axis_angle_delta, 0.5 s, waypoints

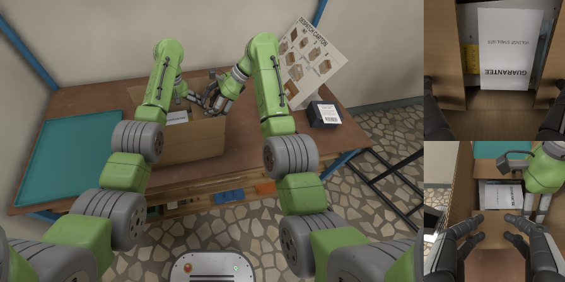R 600 7 223, -9 58 -81, 98 21 4, 34, tips 18 -25 147, 18 25 147, -18 24 147, -18 -26 147. L 670 133 138, 1 0 -100, -21 98 0, 126, tips 18 101 127, 18 -103 128, -18 -103 128, -18 102 129. Base. Head 0 55. Camera 107 -1 728, 57 0 -82, 0 -100 0

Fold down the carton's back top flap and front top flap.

right position: -7.0 1.0 5.0; rotation: -0.74 -0.67 -0.07 11.0; gripper: 4.6; thumb: 0.0 -0.7 0.0; index: 0.0 0.7 0.0; middle: 0.0 0.8 0.0; ring: 0.0 -0.7 0.0
left position: 0.0 0.0 -0.2; rotation: -0.72 0.68 -0.13 0.3; index: 0.0 0.0 0.0; middle: 0.0 0.2 0.1; ring: 0.0 -0.2 0.1
base: 0.0 0.0 0.0
